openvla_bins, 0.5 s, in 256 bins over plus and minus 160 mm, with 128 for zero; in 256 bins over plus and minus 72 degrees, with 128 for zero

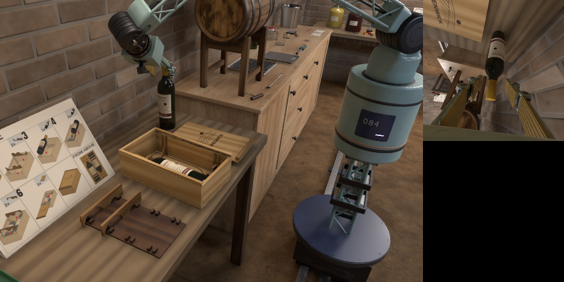R -201 -279 1343, 17 17 97, -97 -15 20, 70. Camera 730, 3 -86 -52

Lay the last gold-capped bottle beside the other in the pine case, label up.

131 131 143 128 128 128 102
